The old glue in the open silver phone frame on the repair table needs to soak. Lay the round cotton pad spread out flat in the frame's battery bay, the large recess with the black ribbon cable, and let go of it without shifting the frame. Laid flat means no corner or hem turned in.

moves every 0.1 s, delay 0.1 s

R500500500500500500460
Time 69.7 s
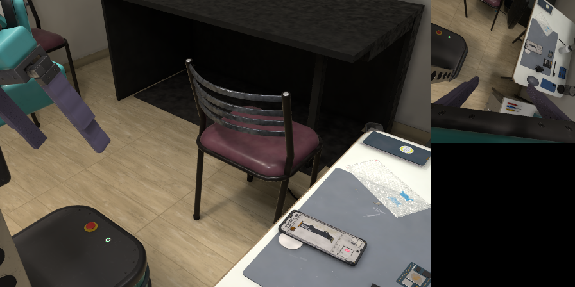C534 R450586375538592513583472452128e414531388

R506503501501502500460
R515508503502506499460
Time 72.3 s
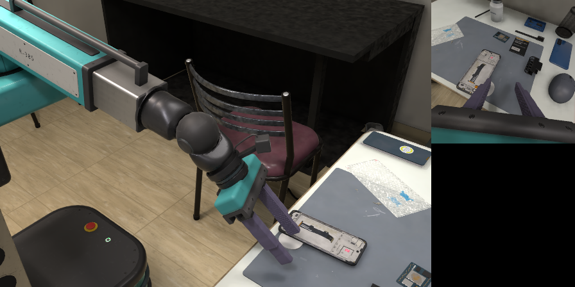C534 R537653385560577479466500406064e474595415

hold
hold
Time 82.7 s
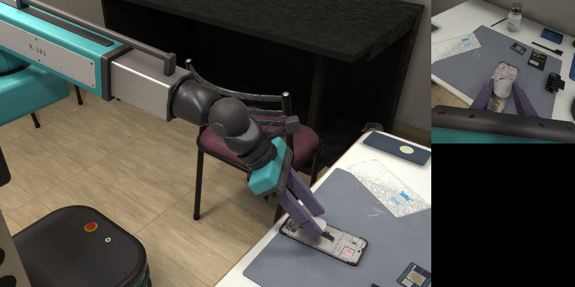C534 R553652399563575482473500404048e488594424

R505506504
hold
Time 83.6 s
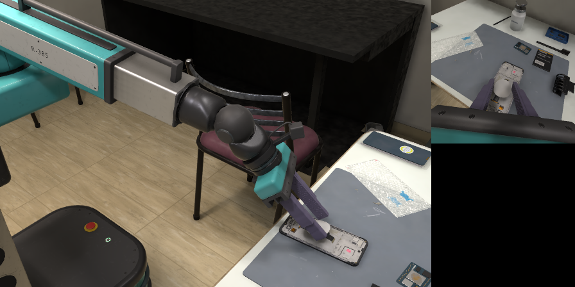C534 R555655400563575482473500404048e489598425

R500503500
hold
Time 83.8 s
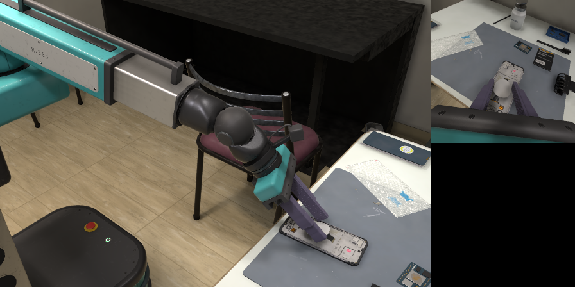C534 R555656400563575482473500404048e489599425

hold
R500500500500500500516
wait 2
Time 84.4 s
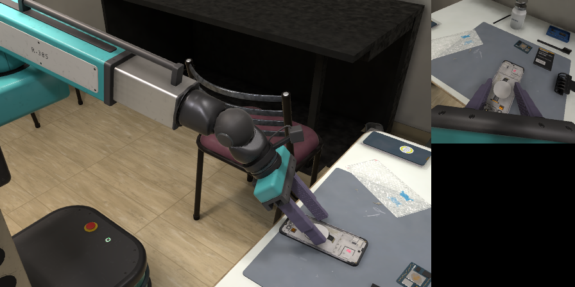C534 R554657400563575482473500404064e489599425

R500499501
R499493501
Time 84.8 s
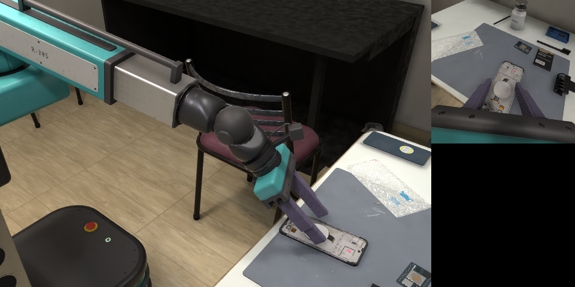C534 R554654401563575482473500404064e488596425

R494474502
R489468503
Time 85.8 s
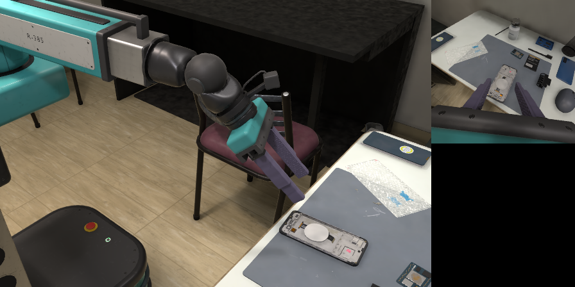C534 R542632404563575482473500404064e476578429

hold
hold
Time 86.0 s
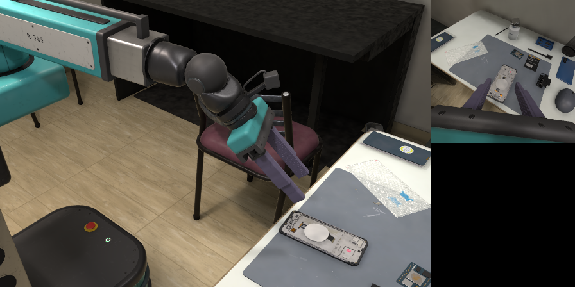C534 R542632404563575482473500404064e476578429

hold
hold
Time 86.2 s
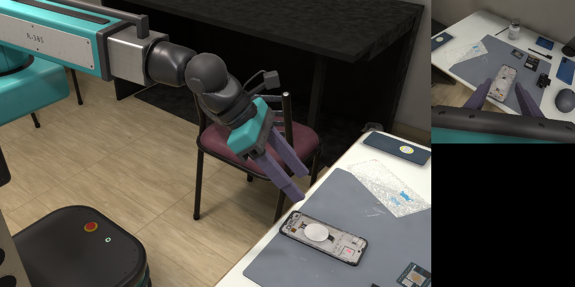C534 R542632404563575482473500404064e476578429

hold
hold
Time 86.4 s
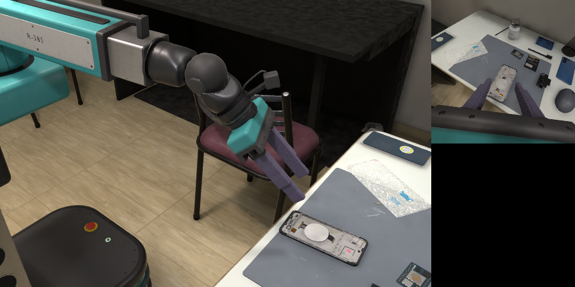C534 R542632404563575482473500404064e476578429

hold
R500500500
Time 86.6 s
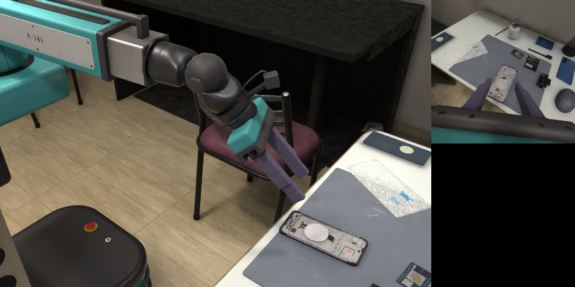C534 R542632404563575482473500404064e476578429

done
